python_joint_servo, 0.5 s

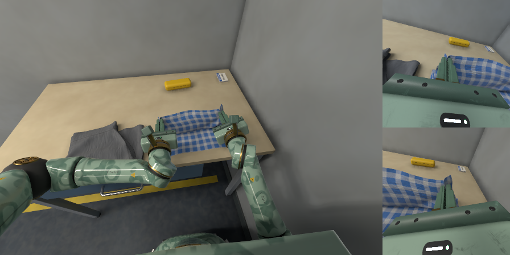R joints 2 0 -12 118 152 38 162, 545 -169 894, 98 5 -18, 11 -91 39, 2. L joints 62 25 -97 113 9 -116 136, 526 74 896, 98 6 -18, 6 -100 0, 2. Torso joints 289. Base. Head -6 52. Camera 161 -7 1318, 62 -6 -78, -10 -100 0
right.servo_j([0.038, 0.002, -0.215, 2.065, 2.657, 0.669, 2.834])
right.gripper.move(0.002)
left.servo_j([1.083, 0.436, -1.696, 1.966, 0.163, -2.018, 2.375])
left.gripper.move(0.002)
torso.move(0.289)
base.move(0.000, 0.000, 0.000)
head.move(-0.100, 0.902)

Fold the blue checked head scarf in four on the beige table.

right.servo_j([0.150, -0.017, -0.196, 1.947, 2.653, 0.518, 2.865])
right.gripper.move(0.000)
left.servo_j([1.169, 0.423, -1.726, 1.867, 0.082, -1.947, 2.395])
left.gripper.move(0.000)
